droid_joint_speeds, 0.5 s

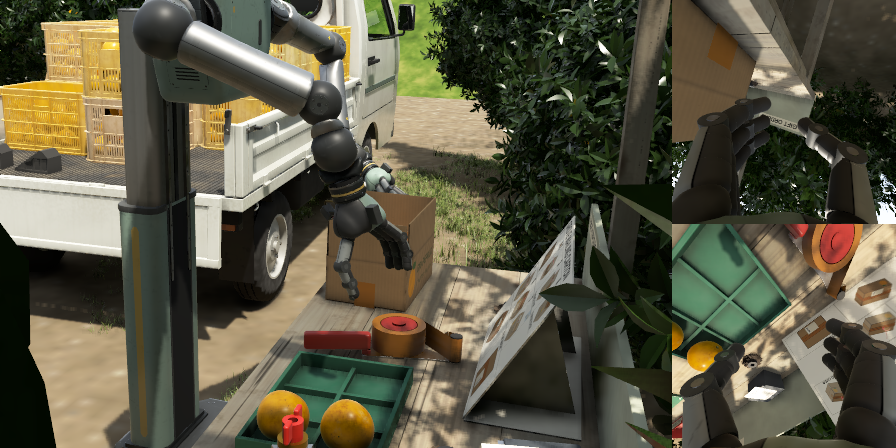R joints 96 69 -119 86 -47 4 50, 583 -479 218, 31 11 -94, 48 84 26, 93, tips 0 -56 145, 23 55 147, 0 55 147, -23 55 147. L joints 49 74 -123 103 42 0 -13, 456 327 127, 77 -44 -46, 39 90 -22, 32, tips 0 25 144, 23 -23 146, 0 -24 147, -23 -24 146. Torso joints 865. Base. Camera 891 -1725 683, -28 92 -28, 95 30 3

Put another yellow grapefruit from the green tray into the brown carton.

[-0.19, 0.07, -0.04, -0.51, 0.15, 0.11, -0.22, 0.26, 0.000, 0.000, 0.000, 0.000, 0.000, 0.000, 0.000, 0.000, 0.000, 0.000, 0.000, 0.000, 0.00, 0.00, 0.00, 0.00, 0.00, 0.00, 0.00, 0.75, 0.000, 0.000, 0.000, 0.000, 0.000, 0.000, 0.000, 0.000, 0.000, 0.000, 0.000, 0.000, 0.000, 0.000, 0.000, 0.000]
